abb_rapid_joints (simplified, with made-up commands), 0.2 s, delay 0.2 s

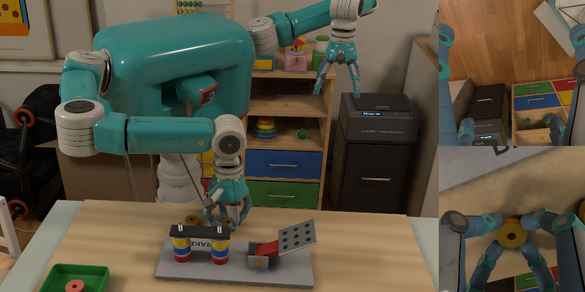R joints 89 41 -75 86 91 -87 -106, 520 -132 24, -1 -1 -100, -98 21 0, 29, tips 0 -22 122, 21 0 121, 0 20 121, -20 0 121. L joints 93 91 -61 126 -65 97 -31, 353 322 183, 0 0 -100, 0 -100 0, 126, tips 0 73 123, 73 0 123, 0 -73 123, -73 0 123. Torso joints 298. Camera 1215 -562 684, -75 44 -50, 52 86 -2
T_ROB_R: MoveAbsJ [89.4,41.2,-75.4,85.5,91.4,-86.9,-105.6], v10, fine, tool0;
T_ROB_R: g_MoveTo 28.6;
T_ROB_R: Set_thumb [0.0,-21.6,121.5];
T_ROB_R: Set_index [20.7,0.0,121.1];
T_ROB_R: Set_middle [0.0,20.4,121.0];
T_ROB_R: Set_ring [-20.5,0.0,121.0];
T_ROB_L: MoveAbsJ [93.3,91.5,-61.1,125.8,-64.6,97.3,-31.4], v10, fine, tool0;
T_ROB_L: g_MoveTo 126.1;
T_ROB_L: Set_thumb [0.0,72.7,123.1];
T_ROB_L: Set_index [72.8,0.0,123.1];
T_ROB_L: Set_middle [0.0,-72.8,123.1];
T_ROB_L: Set_ring [-72.8,0.0,123.1];
Set_torso [298.3];

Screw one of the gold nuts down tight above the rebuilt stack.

T_ROB_R: MoveAbsJ [89.3,41.1,-75.4,85.4,91.3,-86.8,-105.7], v10, fine, tool0;
T_ROB_R: g_MoveTo 11.6;
T_ROB_R: Set_thumb [0.0,-17.4,122.8];
T_ROB_R: Set_index [25.7,0.0,123.1];
T_ROB_R: Set_middle [0.0,16.3,122.9];
T_ROB_R: Set_ring [-25.5,0.0,123.0];
